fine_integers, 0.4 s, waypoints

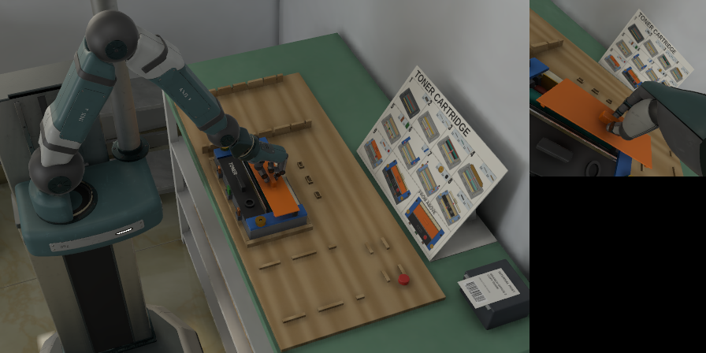R 61 491 120, -4 4 -100, 9 100 3, 0, tips 15 36 124, 16 57 125, 6 45 62. Base. Camera 1244 47 1386, -66 24 -71, 34 94 0
6106,49108,12030,-1381,-30985,-523,0,1475,3606,12426,1611,5699,12549,633,4508,6245,0,0,0

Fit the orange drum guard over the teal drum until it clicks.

6112,49128,12020,-1364,-30976,-522,0,1897,5596,11669,1942,3808,11727,630,4505,6227,-1762,0,-3
